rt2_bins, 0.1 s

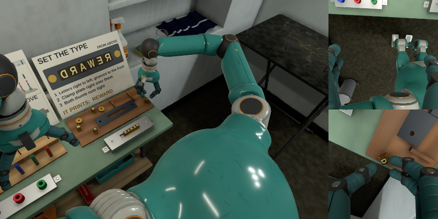R 502 -169 822, -1 1 -100, 86 52 0, 19, tips 0 -19 146, 12 18 146, -12 17 146. L 288 292 1081, 0 0 -100, 0 -100 0, 126, tips 0 75 145, 12 -74 147, -12 -74 147. Base. Camera -25 274 1540, 44 -47 -76, -64 -76 10

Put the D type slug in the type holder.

0 128 128 128 128 128 128 217 128 128 128 128 128 128 128 128 128 128 128 128 128 128 128 0 128 128 128 128 128 128 128 128 128 128 128 128
